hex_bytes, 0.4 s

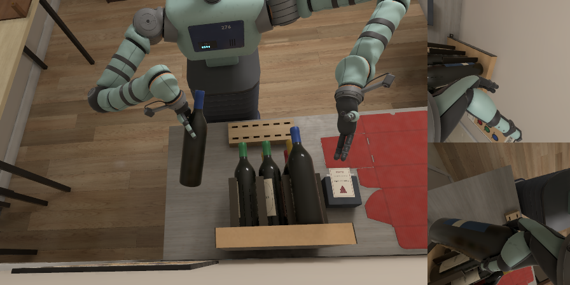R -151 765 361, 47 49 -74, -2 84 54, 66, tips 15 4 104, 18 84 104, 4 82 105. L 222 581 243, -45 -53 -72, -1 -80 60, 81, tips 12 11 103, 18 -89 104, 3 -89 106. Base. Camera 1140, -11 91 39, 99 12 0

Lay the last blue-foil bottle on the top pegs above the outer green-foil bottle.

5FE6C89B0A2A7345575B17ED8018008008008008008008008077FE7FC800800800000800800800800800800800800800800800800
